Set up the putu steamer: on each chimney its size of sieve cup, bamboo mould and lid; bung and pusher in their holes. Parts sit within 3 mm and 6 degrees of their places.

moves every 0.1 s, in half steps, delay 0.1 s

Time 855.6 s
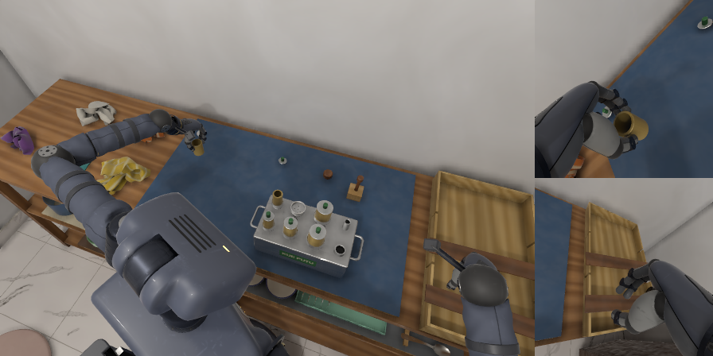C554 R608690314500600500577500564025t514527624i524567625m507566625r490541566l478539559e585670223 L432722452500600500445500416033t515478624i524430625m506430625r490458556l478459551e360659379

L578460439497516499500
L578462439497516499500
L578462439500518500500
L579462438500518500500
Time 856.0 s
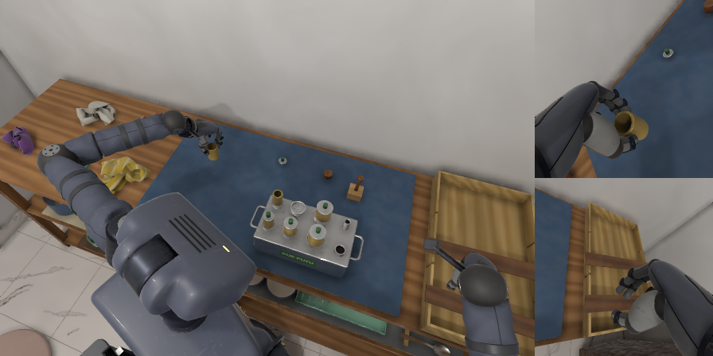C554 R608690314500600500577500564025t514527624i524567625m507566625r490541566l478539559e585670223 L449713439500600500435500424033t515478624i524430625m506430625r490458556l478459551e362660382

L578462439499518498500
L578462439499518498500e537510537
L578464439498518501500e548508542
L580466440500518500500e555506544
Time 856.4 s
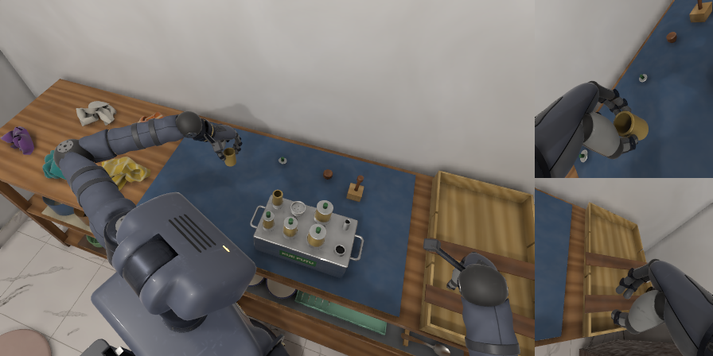C554 R608689314501600500577500564025t514527624i524567625m507566625r490541566l478539559e585670223 L466705425501600500426501433033t515478624i524430625m506430625r490458556l478459551e369663388

L579468438500518500500
L579468438500516500500
L579470436498516501500
L581470436497516499500
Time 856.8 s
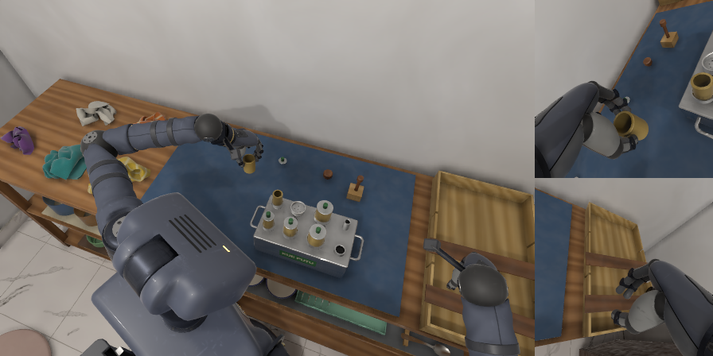C554 R608690314501600500577500564025t514527624i524567625m507566625r490541566l478539559e585670223 L484698412500600500418500443033t515478624i524430625m506430625r490458556l478459551e382664398

L581472438499516498500
L581476438500516500500e593490531
L581478436500514500500
L582484435500512500500
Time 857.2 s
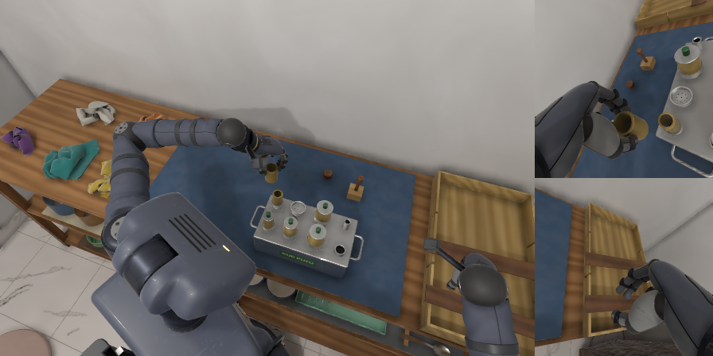C554 R608689314501600500577500564025t514527624i524567625m507566625r490541566l478539559e585670223 L502692398500600500411500454033t515478624i524430625m506430625r490458556l478459551e401664406

L582492435499510498500
L573512443499510498500
L553540459500508500500
L530556476
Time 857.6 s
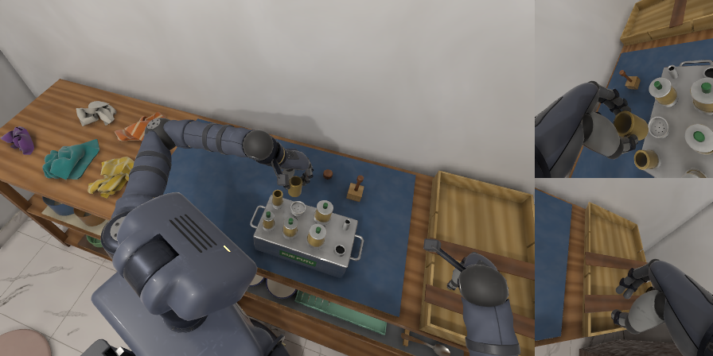C554 R608690314500600500577500564025t514527624i524567625m507566625r490541566l478539559e585670223 L518693385500600500408500461033t515478624i524430625m506430625r490458556l478459551e422664409

L509558490
L499546498
L498530501
L500516500
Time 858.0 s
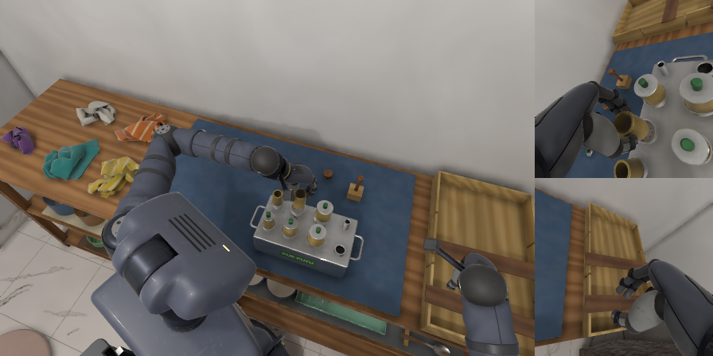C554 R608690314500600500577500564025t514527624i524567625m507566625r490541566l478539559e585670223 L521704383500600499408500462033t515478624i524430625m506430625r490458556l478459551e426670408

hold
hold
hold
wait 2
L499500498
